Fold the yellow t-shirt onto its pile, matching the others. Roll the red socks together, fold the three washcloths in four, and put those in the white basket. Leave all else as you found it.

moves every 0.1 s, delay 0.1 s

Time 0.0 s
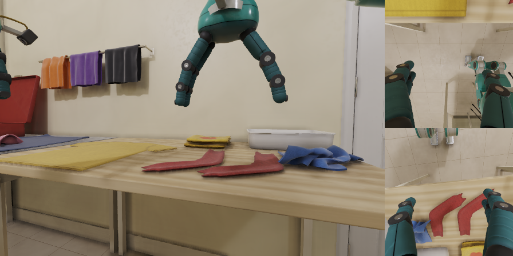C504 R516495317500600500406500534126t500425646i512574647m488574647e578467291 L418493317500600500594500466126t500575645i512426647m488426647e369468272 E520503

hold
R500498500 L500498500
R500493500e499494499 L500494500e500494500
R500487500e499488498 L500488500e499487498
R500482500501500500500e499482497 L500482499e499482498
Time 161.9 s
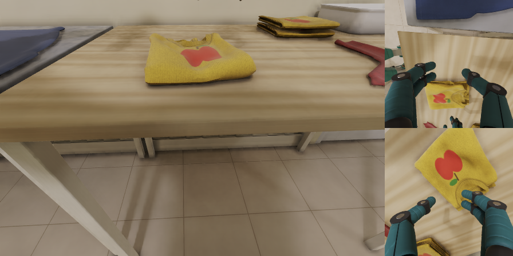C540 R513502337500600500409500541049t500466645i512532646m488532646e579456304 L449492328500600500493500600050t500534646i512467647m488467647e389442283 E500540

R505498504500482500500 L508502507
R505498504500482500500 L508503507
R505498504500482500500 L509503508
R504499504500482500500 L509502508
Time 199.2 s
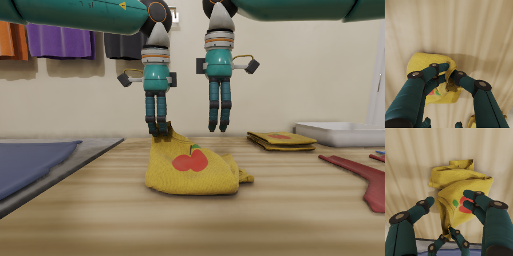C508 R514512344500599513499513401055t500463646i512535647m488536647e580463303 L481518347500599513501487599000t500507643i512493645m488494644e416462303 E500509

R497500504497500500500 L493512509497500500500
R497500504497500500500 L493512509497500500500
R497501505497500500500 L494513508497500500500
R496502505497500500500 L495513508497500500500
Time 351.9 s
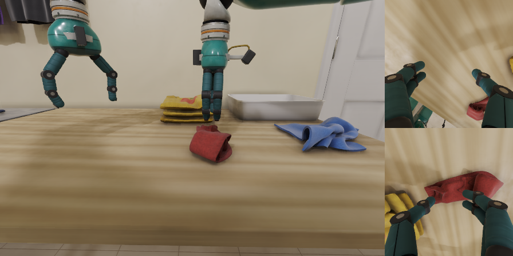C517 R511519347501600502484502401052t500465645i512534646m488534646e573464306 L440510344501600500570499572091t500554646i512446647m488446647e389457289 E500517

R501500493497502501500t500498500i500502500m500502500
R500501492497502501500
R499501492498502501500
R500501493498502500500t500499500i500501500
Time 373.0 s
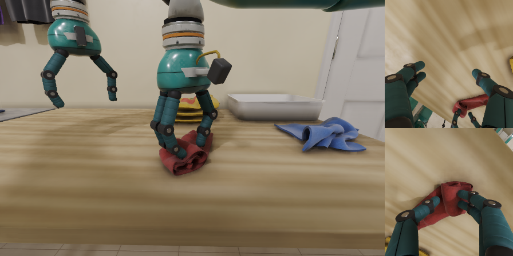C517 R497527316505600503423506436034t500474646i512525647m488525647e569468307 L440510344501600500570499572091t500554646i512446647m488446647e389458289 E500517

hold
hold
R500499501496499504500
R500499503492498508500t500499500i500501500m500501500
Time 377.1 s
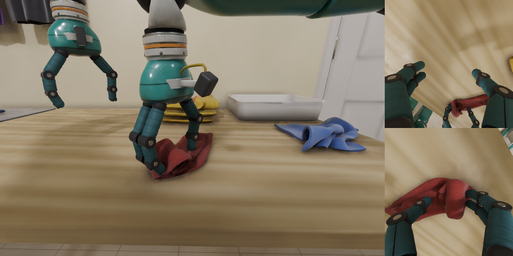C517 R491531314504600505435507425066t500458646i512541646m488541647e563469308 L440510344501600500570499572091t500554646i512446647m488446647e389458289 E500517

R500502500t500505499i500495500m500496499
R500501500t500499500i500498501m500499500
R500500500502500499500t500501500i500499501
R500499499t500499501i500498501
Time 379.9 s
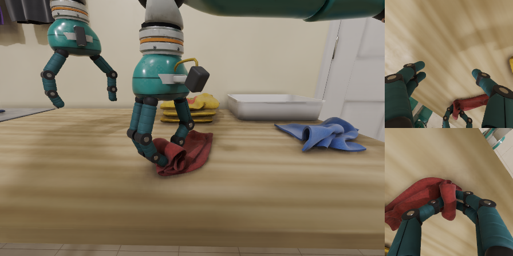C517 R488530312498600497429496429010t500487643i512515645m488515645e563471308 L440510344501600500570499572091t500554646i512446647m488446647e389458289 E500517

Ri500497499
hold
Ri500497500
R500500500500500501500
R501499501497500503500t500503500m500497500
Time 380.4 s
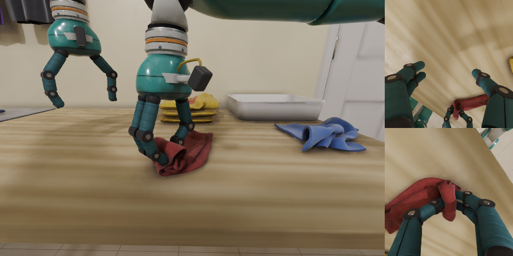C517 R488530312496600494429493430008t500489643i512514645m488514645e565472307 L440510344501600500570499572091t500554646i512446647m488446647e389458289 E500517

R502498501493499506500i500497499
R502498502491499507500m500496499e512504498
R501499502491499507500t500504499i500496499m500495499
R501499502491499507500
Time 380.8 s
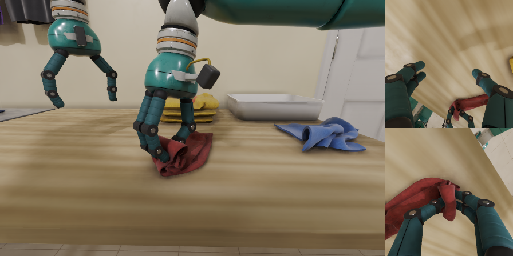C517 R488529312486597482432477431007t500489643i512513645m488513646e569474306 L440510344501600500570499572091t500554646i512446647m488446647e388457289 E500517

R501500502491500507500i500496499
R502500502491500507500t500504499i500496499
R502500501491500507500m500495498
R501500501492500507500i500495499
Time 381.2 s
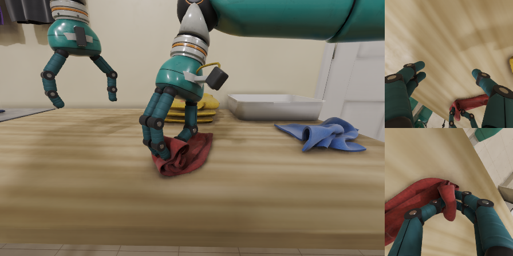C517 R489529313477593471435463434006t500490644i512513646m488513646e572478306 L440510344501600500570499572091t500554646i512446647m488446647e389458289 E500517

R501500502492499507500t500505498m500494498
R501500502491499507500
R501500501492500506500
R501499501498500502500t500502500i500497499m500496499
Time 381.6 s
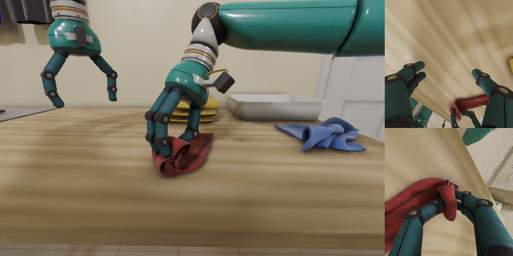C517 R489528313468585459440448440006t500490643i512512646m488513646e574482304 L440510344501600500570499572091t500554646i512446647m488446647e389458289 E500517

R501499502504499498500t500497501i500501500m500499500
R501499501506499496500t500494502i500503500m500502500
R501499501506500496500t500492501i500505500m500504500
R501499501505500497500t500493501m500504500
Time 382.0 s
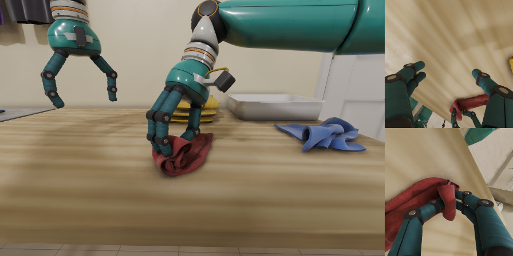C517 R489528314471588463439453437011t500486645i512514646m488514647e574482304 L440510344501600500570499572091t500554646i512446647m488446647e389458289 E500517

R502499502504499497500t500494501i500504500m500504500
R501499502504499497500t500498500
R501499501504500497500t500498500i500503500m500503500
R501500501503500498500
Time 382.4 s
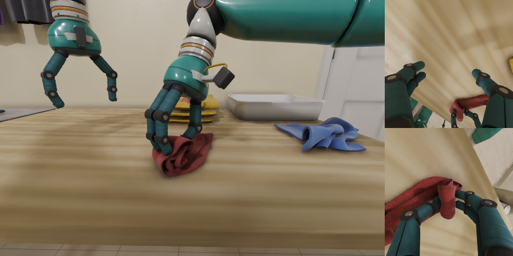C517 R490528315475591468438460433021t500480646i512519646m488518647e574479305 L440510344501600500570499572091t500554646i512446647m488446647e389458289 E500517

R502500502503499498500t500498500i500503500m500503500
R501499502t500498500i500502500
R501499502502499499500t500497500i500503500m500503500
R501499502502499499500i500502500
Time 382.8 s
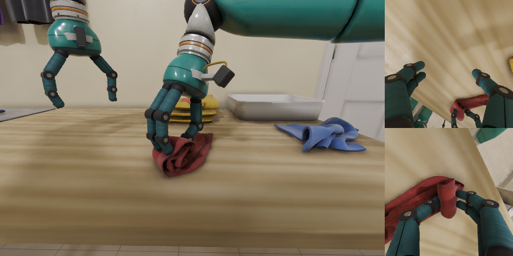C517 R491527315477593471437464431026t500478646i512521646m488521647e573478305 L440510344501600500570499572091t500554646i512446647m488446647e389458289 E500517

R502499502502499498500t500497500i500503500m500503500
R502500502502499498500i500502500
R502500502502499499500t500498500i500502500m500502500
R502500502502498499500
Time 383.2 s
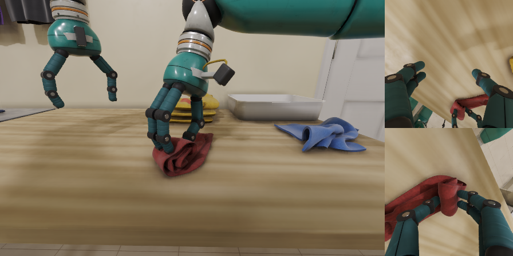C517 R491527316480595474438467429032t500475646i512524647m488524647e573477306 L440510344501600500570499572091t500554646i512446647m488446647e389458289 E500517

R502499503502498499500t500499500i500501500m500501500
R502499503502498500500t500499500
R502499503502498500500t500499500i500501500m500501500
R502499503502498499500t500499500m500501500
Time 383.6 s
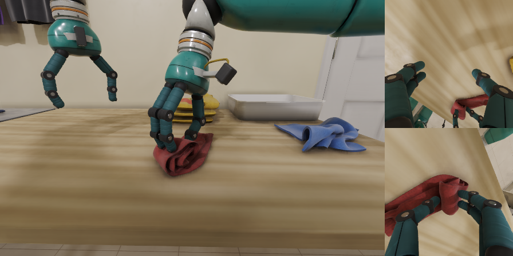C517 R492527318481595476440470426034t500474646i512525647m488525647e573476306 L440510344501600500570499572091t500554646i512446647m488446647e389458289 E500517

R502499504502498499500
R502499503504499498500
R502499503506499496500
R501499503507499495500
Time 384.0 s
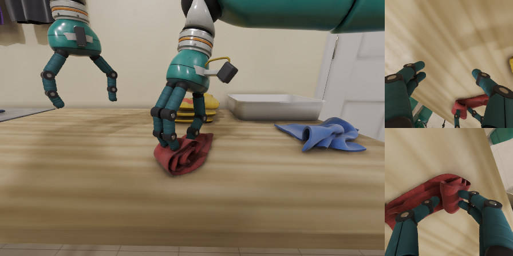C517 R493527319485597481441475423036t500473646i512526647m488526647e573475306 L440510344501600500570499572091t500554646i512446647m488446647e389458289 E500517

R501499502507499495500e495489502
R501499502506498495500
R501499502506499495500t500501500i500499500m500499500
R501500501507499494500
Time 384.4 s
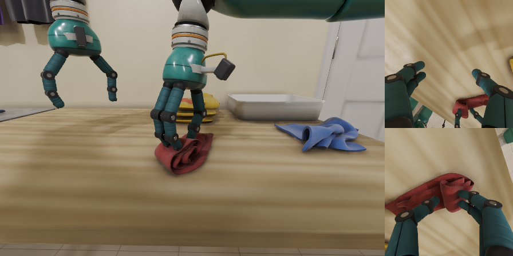C517 R494526321493599492441489420036t500473646i512526647m488526647e570470307 L440510344501600500570499572091t500554646i512446647m488446647e389458289 E500517

R500500500509499494500
R499500500509500493500
R499500499508500493500
R500501499508499493500
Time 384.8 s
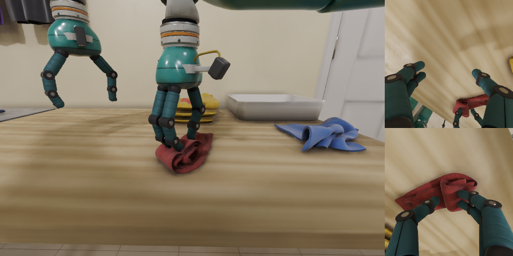C517 R494526321502600503441504419034t500474646i512525647m488525647e567468307 L440510344501600500570499572091t500554646i512446647m488446647e389458289 E500517

R500501500509499493500
R499501500509499493500
R499500500508500494500
R500500499505500496500
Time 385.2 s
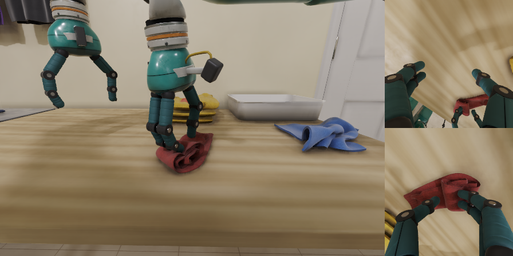C517 R494526321512598516444520420034t500474646i512525647m488525647e562465308 L440510344501600500570499572091t500554646i512446647m488446647e389458289 E500517

hold
hold
hold
R499501499501500499500t500502500i500498500m500498500
R498501498502500498500t500506499i500496499m500496499
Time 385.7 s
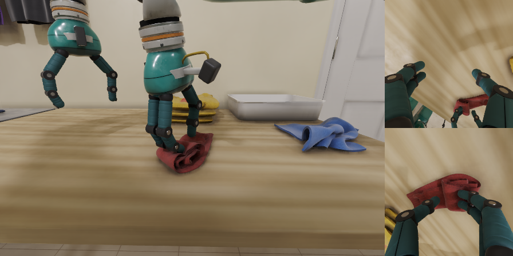C517 R494526321515597519444524421034t500474646i512525647m488525647e560464308 L440510344501600500570499572091t500554646i512446647m488446647e389458289 E500517

R498501498502500498500t500501500i500499500m500499500
R498501498502500498500t500504499i500497499m500497499
R498501497503500498500t500502500i500498500m500498500
R498501497503500498500t500502500i500499500m500499500
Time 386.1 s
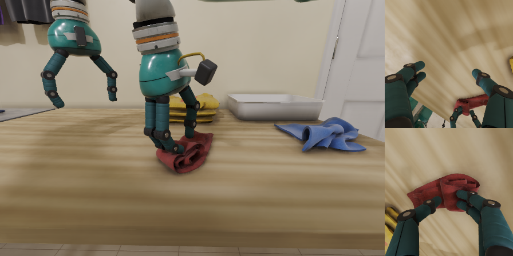C517 R494526320517596522445528421028t500477645i512523646m488522646e558464308 L440510344501600500570499572091t500554646i512446647m488446647e389458289 E500517

R498500497503500497500t500504499i500498500m500497500
R499500497503500498500t500504501i500497501m500497501
R500501499499500501500m500497501
R500501501494500505500t500502501i500497501m500496501
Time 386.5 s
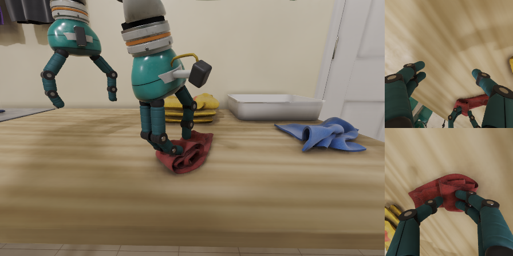C517 R493526319520594526446533423021t500481645i512520646m488519646e555463308 L440510344501600500570499572091t500554646i512446647m488446647e389458289 E500517

R501501501491500507500t500502500i500499500m500499500
R501502501490500508500t500506498i500496499m500496499
R501502501490500508500t500509497i500494498m500494498
R501502501490500508500t500509497i500494498m500494498
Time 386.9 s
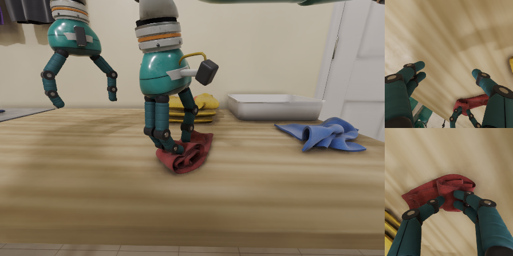C517 R493527319512598515443519420015t500484645i512517646m488516646e561466308 L440510344501600500570499572091t500554646i512446647m488446647e389458289 E500517

R501502501489500508500i500495499m500495499
R501502501489500509500t500503499
R501500502488500510500t500500501i500499500m500499500
R502499502487500510500t500499501i500500501
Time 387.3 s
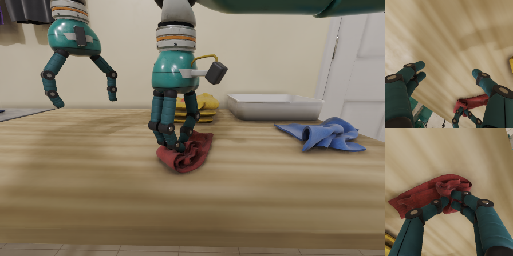C517 R493528319499600499442498418002t500492643i512511645m488510645e567470307 L440510344501600500570499572091t500554646i512446647m488446647e389458289 E500517

R502499502486500511500t500497501i500501501m500501501
R501499501486499511500t500494501i500503501m500504501e512509497
R501499502488499510500t500492502i500504501m500505502
R501499502488500509500t500492501i500505501m500506501
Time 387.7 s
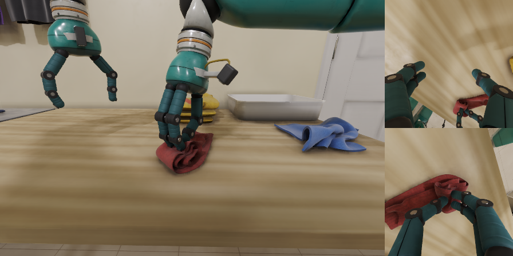C517 R493527319483596478445472421006t500489644i512512646m488511646e573475306 L440510344501600500570499572091t500554646i512446647m488446647e388458289 E500517

R501499501488500509500
R501499501489500509500t500496500i500503500m500504500
R501499501490500508500t500498500i500502500
R501499501490500508500t500498500i500503500m500503500
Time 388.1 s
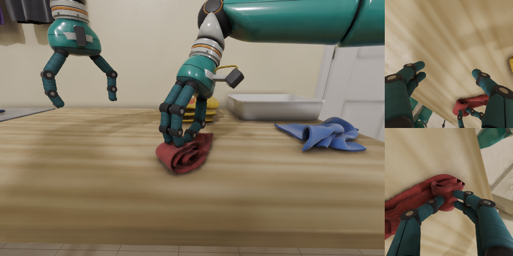C517 R493526319470588462450452428019t500481645i512517647m488517647e576480305 L440510344501600500570499572091t500554646i512446647m488446647e389457289 E500517

R501499501491499507500
R500499500493499506500t500497500i500504500m500503500
R499500499499500502500
R499500498504500497500t500496500i500504500m500504500
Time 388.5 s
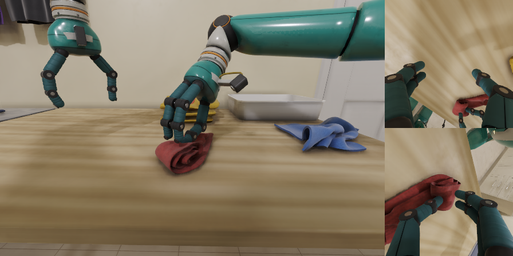C517 R493525319462578451457438435023t500479645i512520647m488520647e576484304 L440510344501600500570499572091t500554646i512446647m488446647e388457289 E500517

R498499497506500495500
R498499497507500495500t500496500i500504500m500504500
R498499497506499496500
R498499497505499496500t500496500i500504500m500504500
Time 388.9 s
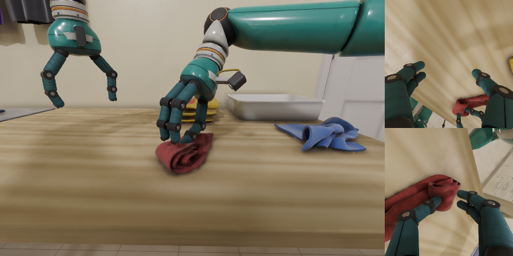C517 R493525318467584458453447430032t500475645i512524647m488524647e576481304 L440510344501600500570499572091t500554646i512446647m488446647e389457289 E500517

R497500497505500496500
R497500497505500497500t500496500i500504500m500504500
R498500497504500497500t500496500m500503500
R499500497504499497500t500496500i500504500m500504500
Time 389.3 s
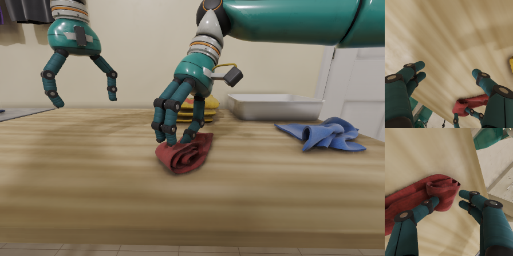C517 R492525317471588463451454426039t500472645i512528647m488527647e575479305 L440510344501600500570499572091t500554646i512446647m488446647e389457289 E500517

R498500497506499496500
R498501497507500495500t500497501i500503500m500503500
R498501497507500494500
R498501498507500494500t500497500i500503500m500503500e495490502
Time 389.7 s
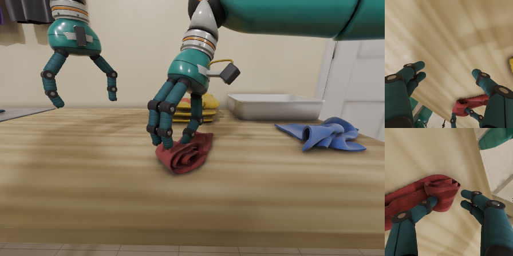C517 R491526316478593472449465422047t500468646i512531647m488531647e573476306 L440510344501600500570499572091t500554646i512446647m488446647e389458289 E500517

R498502497506500495500i500502500
R498502497506500495500t500497500i500503500m500503500
R498502498506500495500t500498500
R498501498506500496500t500497500i500503500m500503500
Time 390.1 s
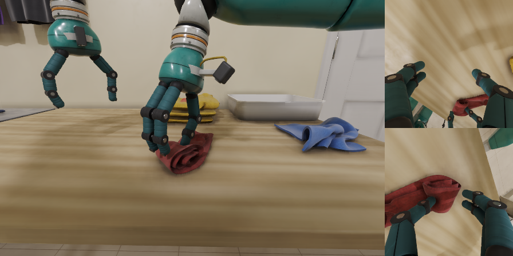C517 R491526315485597480447475419051t500465645i512533647m488534647e571474306 L440510344501600500570499572091t500554646i512446647m488446647e389458289 E500517

R498501497506500496500
R498502497505500495500i500502500
R498502498506500495500
R499502500507501495500
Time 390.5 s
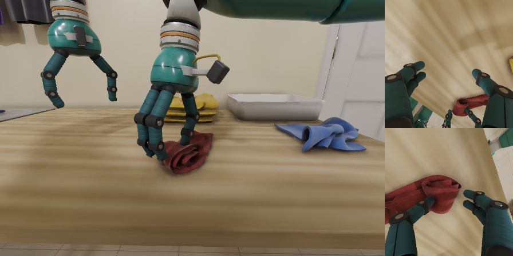C517 R490527314492599489446486417056t500463645i512536647m488536647e568472307 L440510344501600500570499572091t500554646i512446647m488446647e389458289 E500517

R499503499507500495500
R499503498507500494500
R499503499507500494500
R499503499507500495500
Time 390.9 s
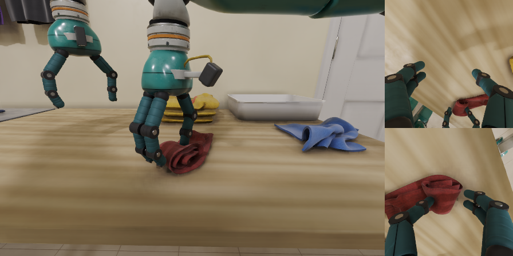C517 R490528314500600500445500417057t500462645i512536647m488536647e564469308 L440510344501600500570499572091t500554646i512446647m488446647e389458289 E500517

R500503499507500495500
R500503499507500494500t500499500i500501500m500501500
R499503499507500494500
R499503499506500495500
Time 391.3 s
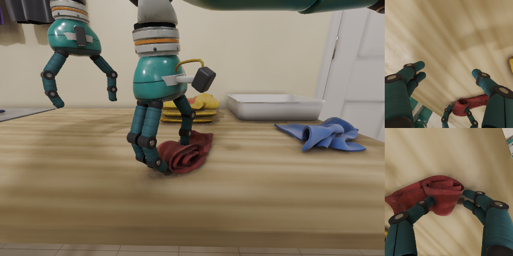C517 R490530314508599510445513417057t500462645i512537647m488536647e560468308 L440510344501600500570499572091t500554646i512446647m488446647e389458289 E500517

R499502500504500497500
R500501500
Re500496500
hold
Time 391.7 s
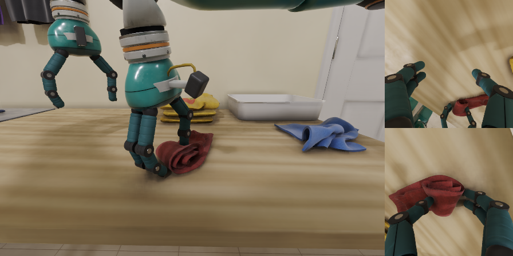C517 R490530314513598517446521418058t500462645i512537647m488537647e556467308 L440510344501600500570499572091t500554646i512446647m488446647e389458289 E500517

hold
R501500501t500501500i500499500m500499500
Rt500504500i500497500m500497500
R501500502t500508499i500494499m500494499
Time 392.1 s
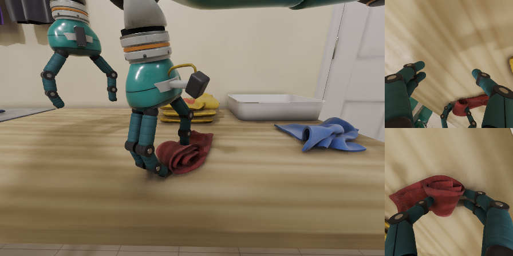C517 R490530314513598517446521418058t500462645i512537647m488537647e557466308 L440510344501600500570499572091t500554646i512446647m488446647e389458289 E500517

R501500502501500499500t500507499
R502500502t500501500i500499500m500499500
R502500502501499499500t500503500i500497500m500497500
R502500502t500506500i500495500m500495500
